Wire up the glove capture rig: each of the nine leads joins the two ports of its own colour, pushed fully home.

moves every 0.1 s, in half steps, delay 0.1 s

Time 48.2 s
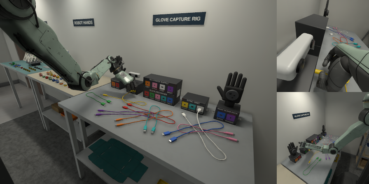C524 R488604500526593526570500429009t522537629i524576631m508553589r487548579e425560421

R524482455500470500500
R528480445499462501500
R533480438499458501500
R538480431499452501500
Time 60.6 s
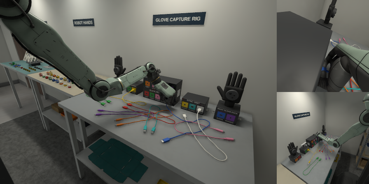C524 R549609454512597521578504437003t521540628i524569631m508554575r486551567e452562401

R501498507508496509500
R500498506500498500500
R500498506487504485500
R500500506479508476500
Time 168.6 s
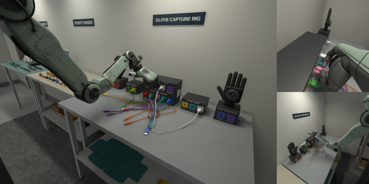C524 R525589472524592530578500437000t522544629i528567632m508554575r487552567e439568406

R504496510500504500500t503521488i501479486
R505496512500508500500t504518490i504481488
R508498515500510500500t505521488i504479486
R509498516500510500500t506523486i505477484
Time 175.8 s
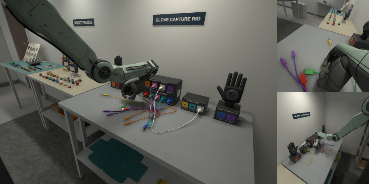C524 R482606459483593468423507563007t522538628i524575631m508552590r487549580e456541405

R495514497500488500500
R499506499
hold
hold
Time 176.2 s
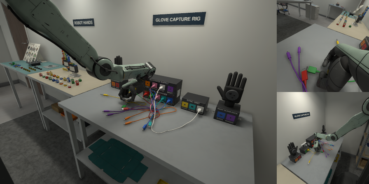C524 R480609458488593466415508552007t522538628i524575631m508552590r487549580e456539408

hold
hold
hold
hold
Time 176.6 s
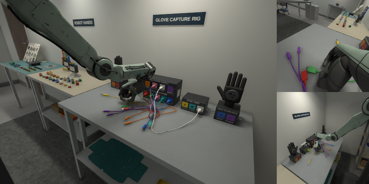C524 R480609459488593466415508552007t522538628i524575631m508552590r487549580e456539408

hold
hold
hold
R497502494498498504500t500497500i499503500
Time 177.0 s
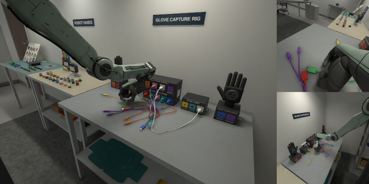C524 R480609459487593466415508552007t522538628i524575631m508552590r487549580e456539408

R494506487498494507500t500493501i499506500
R490510477499490511500i499506500
R487516471499488514500t500495500
R490518474498490513500i500502500
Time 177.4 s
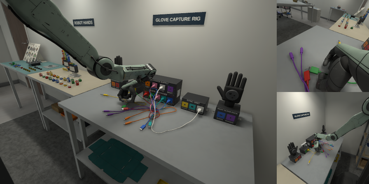C524 R479610456484592465413504548015t522533629i523580631m508552590r487549580e457538408

R492520483498492507500
R496518490
R496516496
R499512499499500501500
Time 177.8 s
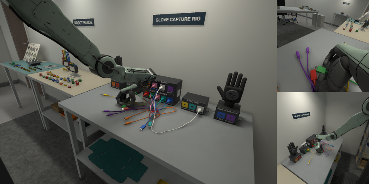C524 R477615451481591463410499543017t522531628i523582631m508552590r487549580e459537408

R500508500
R500504500
R500502500
hold
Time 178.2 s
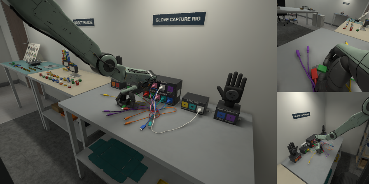C524 R477617451480590462410498543017t522531628i523582631m508552590r487549580e460535410

hold
Rt500503501i500496500
Rt500504501i500495500
Rt500504500i500495500
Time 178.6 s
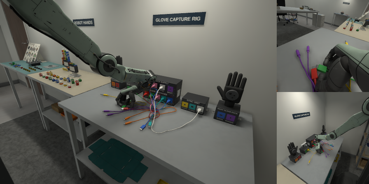C524 R477617451480590462410498543017t522531628i523581631m508552590r487549580e460535410

Rt500504500i501495500
Ri501495500
Ri501495500
Rt499503500i500495500
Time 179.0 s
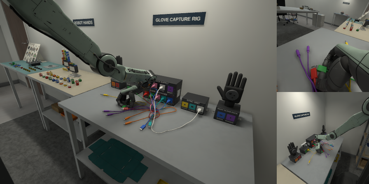C524 R477617451480590462410499543009t523535629i524575631m508552590r487549580e460535410

Rt500499500i500499500
Rt500505498i501494497m500500498r500500498
Rt501510496i502489495m500499496r500500496
Rt501514494i503486493
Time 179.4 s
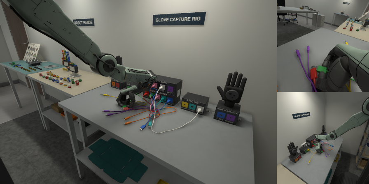C524 R477617451480590462410498543008t523535629i524572631m508552589r487549579e460535410

Rt501509496i502490495m500500496r500500496
Rt500508497i501491496m500500496r500500497
Rt500506498i500493497m500500496r500500497
Rm500500496r500501497
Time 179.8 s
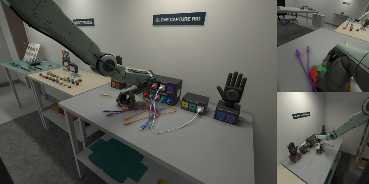C524 R477617451480590462410498543006t523537628i525572631m508552584r487549574e460535410

Rt500508497i501492496m500500496r500501497
Rt500507498m500500496r500501497
R500498500t501511496i502489494m500501497r500501497
R501490501t502517493i504483491
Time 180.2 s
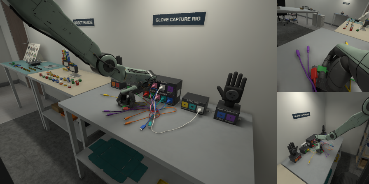C524 R477617451480590462410498543006t522537628i524572631m508552579r487550571e460535410

R501478504499506501500t501514494i503486493m500502499r500501498
R501466510497516503500t501512495i500487493m500501499
R501458516497528503500m500501499r500501499
R500456518500540500500t502514494i500485492
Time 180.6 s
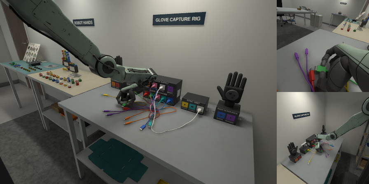C524 R477612452477590462412498548006t522537629i527571631m508554577r487551568e459537408

R499456520501546499500t502518492i503482490
R497458524501554499500t502521490i504480488
R497460527503564500500t503523488i503478486
R497462530503572500500t504526485i500476483
